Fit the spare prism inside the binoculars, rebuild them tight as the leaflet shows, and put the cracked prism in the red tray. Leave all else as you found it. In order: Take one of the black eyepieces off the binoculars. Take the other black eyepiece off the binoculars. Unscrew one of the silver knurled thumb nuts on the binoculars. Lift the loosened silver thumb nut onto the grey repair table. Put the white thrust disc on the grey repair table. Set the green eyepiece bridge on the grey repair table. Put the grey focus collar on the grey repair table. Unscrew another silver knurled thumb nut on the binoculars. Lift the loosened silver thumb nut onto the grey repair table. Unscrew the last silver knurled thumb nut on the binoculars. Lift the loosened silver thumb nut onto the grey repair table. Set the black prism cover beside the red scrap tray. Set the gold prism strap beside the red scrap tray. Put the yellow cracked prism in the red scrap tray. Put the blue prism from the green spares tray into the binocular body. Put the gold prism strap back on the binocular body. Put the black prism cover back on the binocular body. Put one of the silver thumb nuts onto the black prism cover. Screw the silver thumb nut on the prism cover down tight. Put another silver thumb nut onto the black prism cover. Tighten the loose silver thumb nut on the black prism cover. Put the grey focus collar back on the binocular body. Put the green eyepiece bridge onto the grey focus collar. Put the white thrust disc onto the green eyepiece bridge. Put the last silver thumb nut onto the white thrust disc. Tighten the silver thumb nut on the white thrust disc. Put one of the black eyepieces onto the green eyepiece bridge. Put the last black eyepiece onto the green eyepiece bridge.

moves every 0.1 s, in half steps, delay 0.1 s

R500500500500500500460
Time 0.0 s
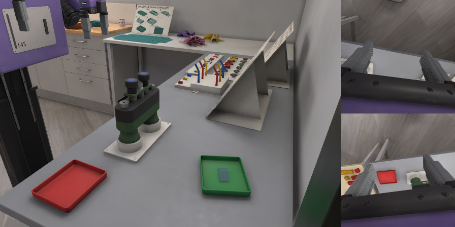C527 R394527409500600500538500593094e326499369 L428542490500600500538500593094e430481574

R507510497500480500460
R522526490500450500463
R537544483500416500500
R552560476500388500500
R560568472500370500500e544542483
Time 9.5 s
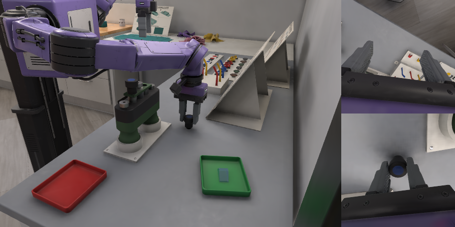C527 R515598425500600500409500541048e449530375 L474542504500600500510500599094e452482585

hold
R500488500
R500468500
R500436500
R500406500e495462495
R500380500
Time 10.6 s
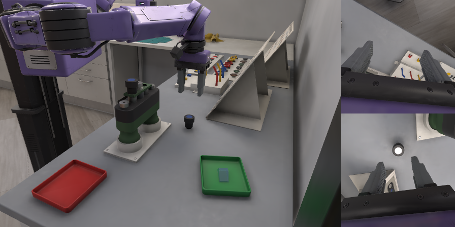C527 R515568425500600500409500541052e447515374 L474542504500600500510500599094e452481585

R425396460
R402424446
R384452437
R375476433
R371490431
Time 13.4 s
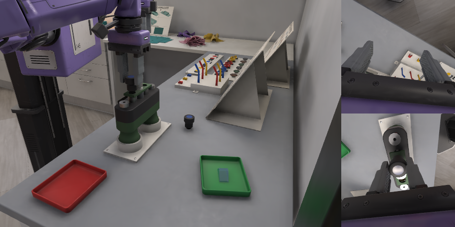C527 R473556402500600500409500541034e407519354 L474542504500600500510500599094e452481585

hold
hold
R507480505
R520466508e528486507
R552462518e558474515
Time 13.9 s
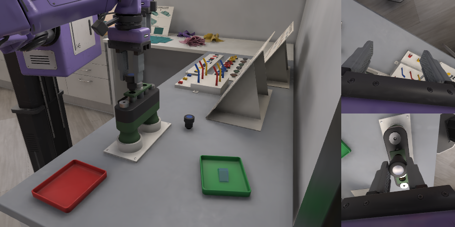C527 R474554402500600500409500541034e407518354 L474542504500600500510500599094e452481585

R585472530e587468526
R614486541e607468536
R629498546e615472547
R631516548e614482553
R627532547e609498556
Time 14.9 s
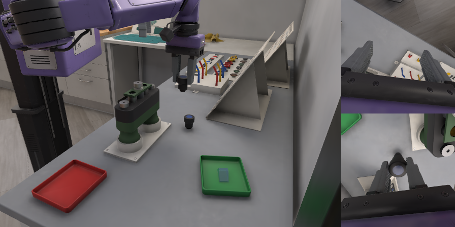C527 R510564415499600500409499541034e441516368 L474542504500600500510500599094e452481585

R509618502e506554497
R502620500
R500620500
R500614498
R500604500
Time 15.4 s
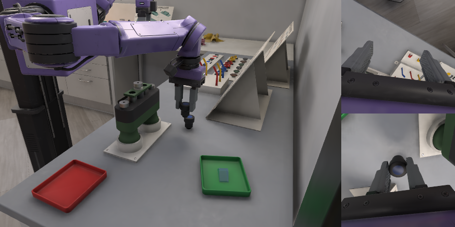C527 R511584416499600500409499541034e442524368 L474542504500600500510500599094e452481585

R498582500
R498560500e500526500
R498536500e500520502
hold
hold
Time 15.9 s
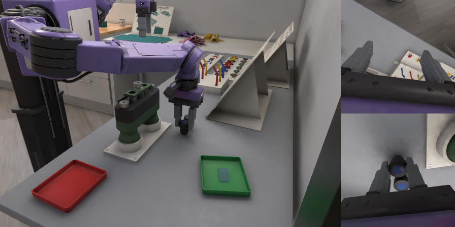C527 R511598416500600500409500541034e443530369 L474542504500600500510500599094e452481585

hold
hold
hold
R500502500500500500518
hold
hold
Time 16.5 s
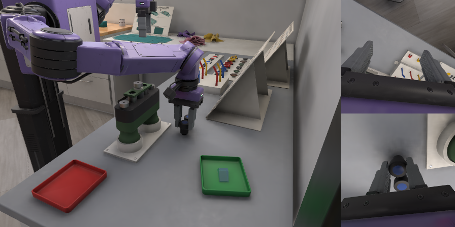C527 R511598416500600500409500541039e443530369 L474542504500600500510500599094e452480585

hold
R500494500
R500476500
R500450500
R500416500
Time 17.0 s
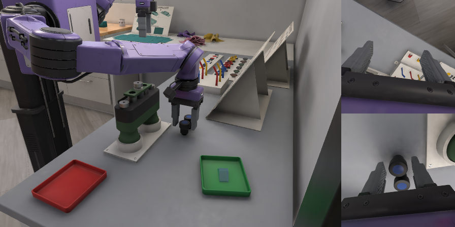C527 R511597416500600500409500541052e442530369 L474542504500600500510500599094e452480585

R498388500500506500500e495458495
R498372500500538500500
R496370499500574502500
R489372498500608502500
R477378496500628502491e479426496
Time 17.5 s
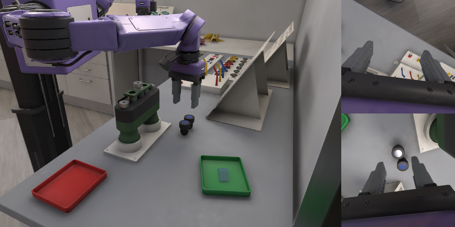C527 R511576416500600500419500559052e441521368 L474542504500600500510500599094e452480585

R456388492500640500500e461430487
R433402489500646500500e445440478
R411424483500648502500e426452467
R394446480500648502500e416462463
R384470480500648502500e407480459
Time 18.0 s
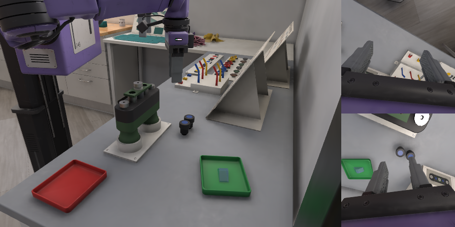C527 R499556413501600500507500600043e431507364 L474542504500600500510500599094e452480585

R380488480500646502500e400496458
R387510483500642502500e407514461
R399528485502634502500
R429542489502614502500
R458546494500588502500
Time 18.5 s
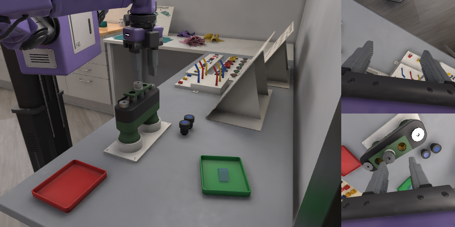C527 R480556410501600500578499563043e416508357 L474542504500600500510500599094e452480585

R482536499500556502500
hold
hold
R500502500
hold
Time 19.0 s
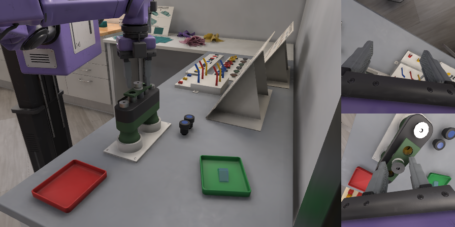C527 R476561410500600500594500535043e412510356 L474542504500600500510500599094e452480585

hold
R500500500500500500474
hold
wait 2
R500500500500492500500
R500500500500456500500
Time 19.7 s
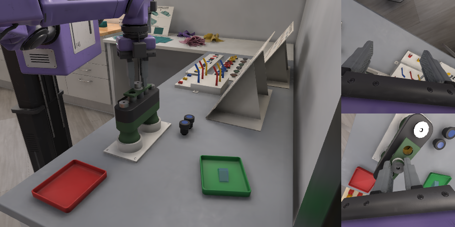C527 R476561409500600500594500535025e412510356 L474542504500600500510500599094e452480585

R500500500500414500500
R500500500500378500500
R500500500500360500500e504512499
R500500500500354500500
R500500500500352500500
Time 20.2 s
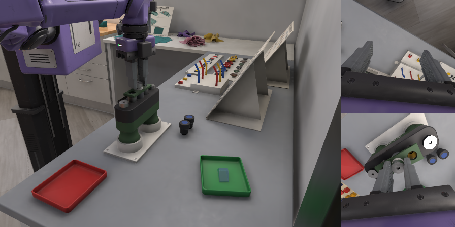C527 R476561409500600500564500577025e412511355 L474542504500600500510500599094e452480585

R500500500500352500500
R500500500500352500500e504514499
R500498500500350500500
R500498500500350500500
R500498500500350500500
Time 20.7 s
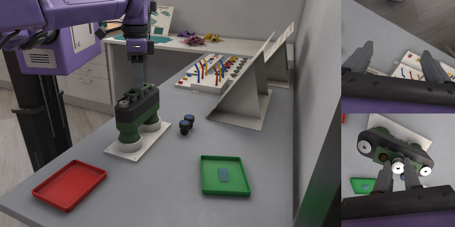C527 R476561409500600500463500593025e413514355 L474542504500600500510500599094e452480585

R500498500500352500500
R500498500500352500500e504510499
R500498500500350500500
R500498500500350500500
R500498500500350500500
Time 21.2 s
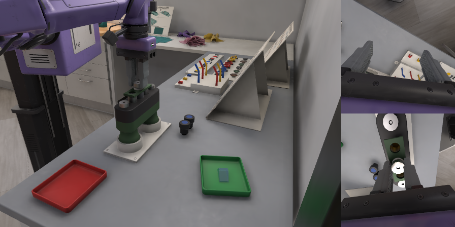C527 R476561409500600500405500531025e413516355 L474542504500600500510500599094e452480585

R500498500500350500500
R500498500500350500500e504512499
R500498500500350500500
R500498500500352500500
R498498500500352500500
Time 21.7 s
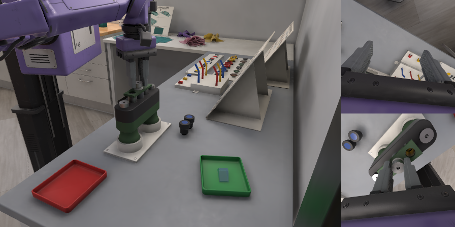C527 R476561409500600500421500438025e414517355 L474542504500600500510500599094e452480585

R498498500500352500500
R498498500500350500500
R500498500500350500500e502514498
R500498500500350500500
R500498500500350500500
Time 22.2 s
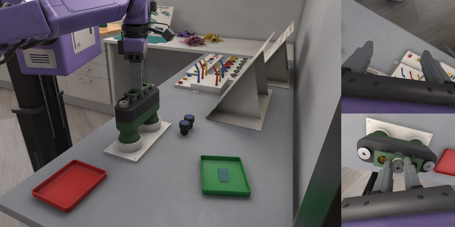C527 R476561409500600500507500400025e414519355 L474542504500600500510500599094e452480585

R500498500500350500500
R500498500500358500500
R500498500500394500500
R500498500500438500510
R500498500500472500509
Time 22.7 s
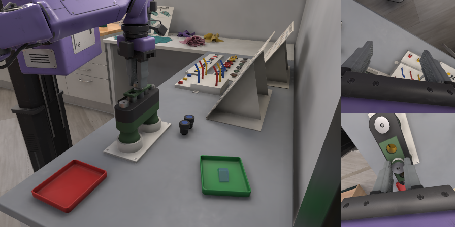C527 R476561409500600500587500451026e414521355 L474542504500600500510500599094e452480585

hold
hold
R500500500500508500500
R500500500500546500500
R500500500500590500500
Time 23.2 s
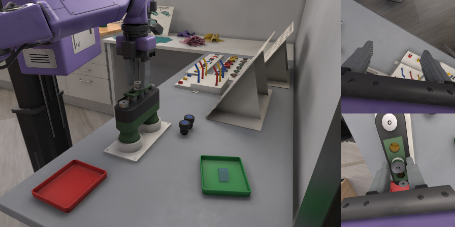C527 R476561409500600500590500457034e414521355 L474542504500600500510500599094e452480585

R498500500500628500500e500500500
R500500500500646500500
R498500500500654500500
R500500500500656500500
R500500500500656500500
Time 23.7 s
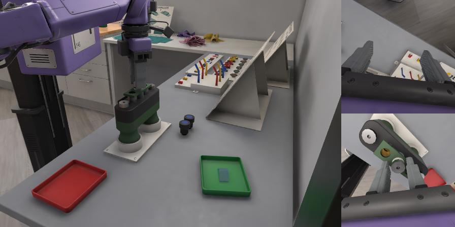C527 R476561409500600500538500407034e414520355 L474542504500600500510500599094e452480585

R500500500500656500500
R500500500500656500500
R500500502500658500500
R500500500500658500500
R500500500500656500500e498494500
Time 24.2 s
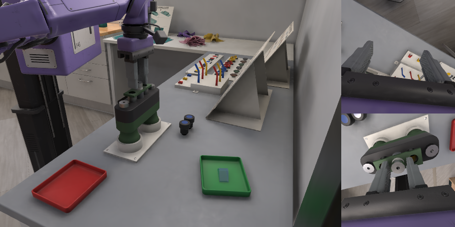C527 R476561409500600500432500427034e413517355 L474542504500600500510500599094e452480585

R498498500500656500500
R498500500500656500500
R500500500500656500500
R500500500500658500500
R500498502500658502500
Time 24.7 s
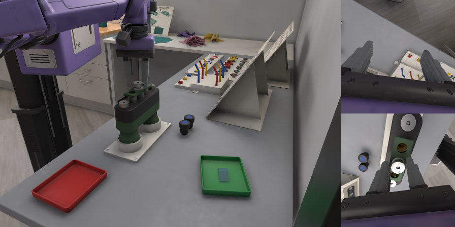C527 R476561409500600500402500520034e413516355 L474542504500600500510500599094e452480585

R500498500500658502500e500490502
R500498500500656502500
R500500500500656500500
R500500500500656500500
R500500500500656500500e498492500
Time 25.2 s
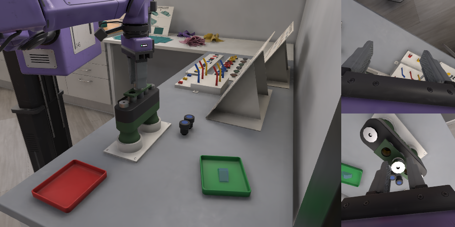C527 R476561409500600500467500594034e412513355 L474542504500600500510500599094e452481585

R500500500500656500500
R500500500500658500500
R500500500500658500500
R500500500500658500500e498490502
R500500500500656500500
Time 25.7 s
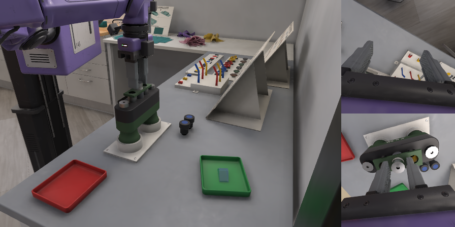C527 R476561409500600500564500577034e412511356 L474542504500600500510500599094e452480585

R500500500500648500500
R500500500500610500500
R500498500500566500500
R498500500500530500500
hold
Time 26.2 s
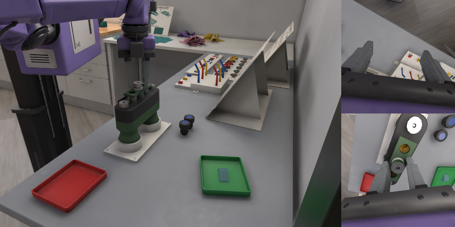C527 R476561409500600500599500511034e412509356 L474542504500600500510500599094e452480585

hold
R500500500
hold
hold
R500498500500500500487
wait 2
